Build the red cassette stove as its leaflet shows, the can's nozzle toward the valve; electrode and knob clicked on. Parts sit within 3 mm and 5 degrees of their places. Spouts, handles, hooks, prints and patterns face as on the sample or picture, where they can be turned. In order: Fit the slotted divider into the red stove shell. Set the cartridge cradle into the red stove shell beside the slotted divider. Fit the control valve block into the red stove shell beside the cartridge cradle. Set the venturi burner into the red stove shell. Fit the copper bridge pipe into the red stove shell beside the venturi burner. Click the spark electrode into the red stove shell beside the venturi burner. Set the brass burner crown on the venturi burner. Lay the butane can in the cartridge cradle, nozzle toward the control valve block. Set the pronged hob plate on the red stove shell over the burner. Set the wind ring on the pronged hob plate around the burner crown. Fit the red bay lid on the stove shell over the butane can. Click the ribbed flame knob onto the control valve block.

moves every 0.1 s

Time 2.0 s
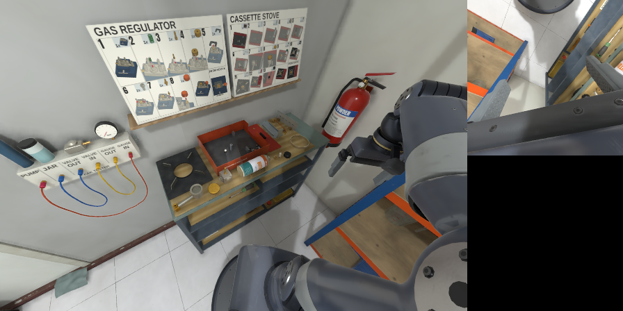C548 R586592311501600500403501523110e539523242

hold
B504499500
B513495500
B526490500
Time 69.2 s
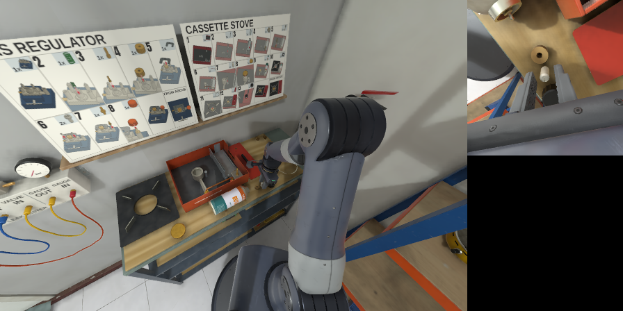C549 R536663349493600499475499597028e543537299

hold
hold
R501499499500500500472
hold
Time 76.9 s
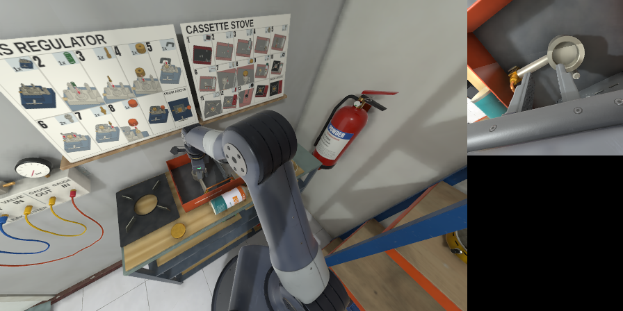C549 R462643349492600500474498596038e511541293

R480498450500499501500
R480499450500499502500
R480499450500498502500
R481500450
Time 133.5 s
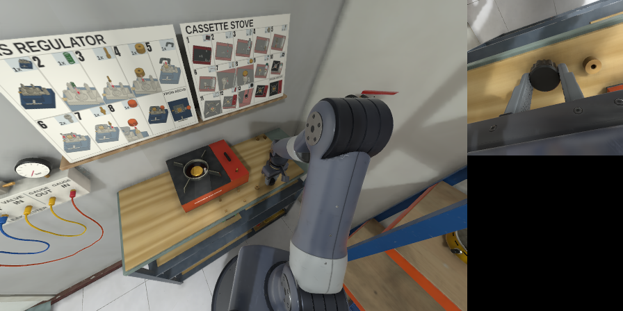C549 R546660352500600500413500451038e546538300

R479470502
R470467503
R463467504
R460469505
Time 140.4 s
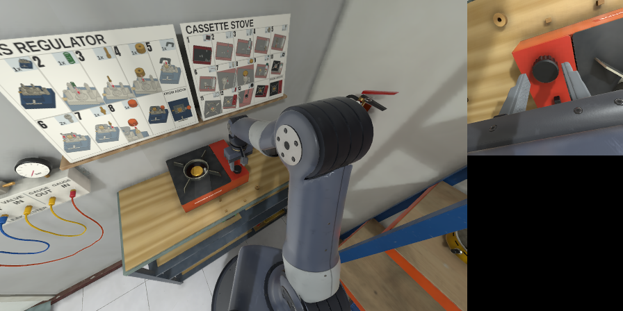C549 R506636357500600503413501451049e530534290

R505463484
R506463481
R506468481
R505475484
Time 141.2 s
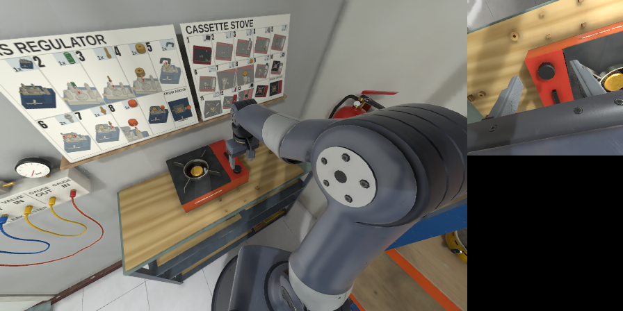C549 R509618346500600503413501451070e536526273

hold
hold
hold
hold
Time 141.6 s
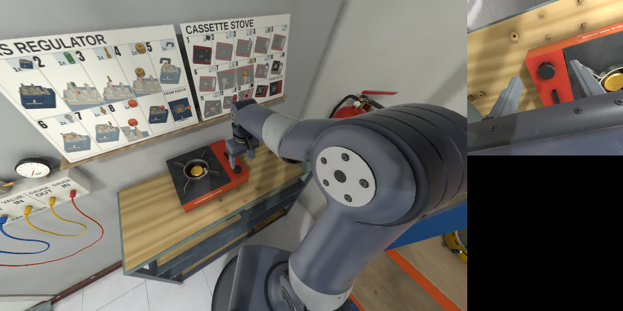C549 R509618346500600502413501451070e536526273

hold
hold
hold
hold
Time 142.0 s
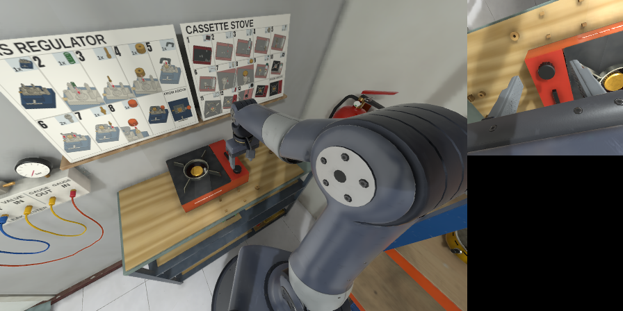C549 R509618346500600502413501451070e536526273

done
